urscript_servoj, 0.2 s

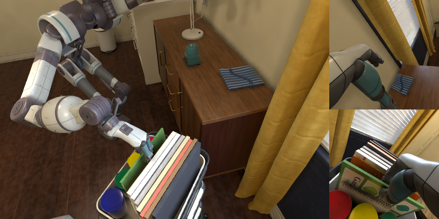R joints 86 58 -31 88 55 -61 16, 903 -507 80, 24 1 -97, 97 0 24, 2, tips 21 45 153, 30 67 154, 6 68 154. L joints 145 44 -56 106 70 -104 52, 714 179 516, 26 -1 -97, -97 0 -26, 119, tips 22 14 152, 30 -130 154, 6 -130 154. Torso joints 270. Camera 1248 -816 763, -42 57 -71, 84 53 -8
servoj([1.5014, 1.0167, -0.5474, 1.5396, 0.9568, -1.0616, 0.2859]) # right
rq_move(250) # right
set_thumb([0.021, 0.045, 0.153]) # right
set_index([0.030, 0.067, 0.154]) # right
set_middle([0.006, 0.068, 0.154]) # right
servoj([2.5339, 0.7666, -0.9834, 1.8456, 1.2133, -1.8165, 0.9163]) # left
rq_move(0) # left
set_thumb([0.022, 0.014, 0.152]) # left
set_index([0.030, -0.130, 0.154]) # left
set_middle([0.006, -0.130, 0.154]) # left
set_torso([0.270])

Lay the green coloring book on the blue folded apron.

servoj([1.5554, 1.0103, -0.5474, 1.5336, 0.9728, -1.1307, 0.2725]) # right
rq_move(255) # right
set_thumb([0.024, 0.070, 0.143]) # right
set_index([0.029, 0.050, 0.147]) # right
set_middle([0.006, 0.060, 0.150]) # right
servoj([2.5339, 0.7678, -0.9827, 1.8469, 1.2140, -1.8167, 0.9166]) # left
